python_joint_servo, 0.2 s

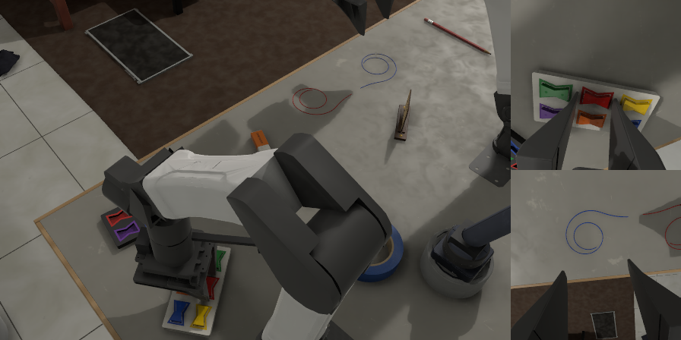R joints 1 30 69 85 90 2, 401 -295 112, -8 0 -100, 2 100 0, 75. L joints -5 -6 134 52 90 30, 247 296 21, 1 1 -100, -57 82 0, 42. Camera -67 511 771, 44 -44 -78, -71 -71 0
right.servo_j([0.009, 0.529, 1.206, 1.490, 1.565, 0.027])
right.gripper.move(0.075)
left.servo_j([-0.090, -0.112, 2.335, 0.909, 1.576, 0.516])
left.gripper.move(0.042)

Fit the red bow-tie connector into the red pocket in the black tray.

left.servo_j([-0.090, -0.111, 2.335, 0.909, 1.577, 0.516])
left.gripper.move(0.031)
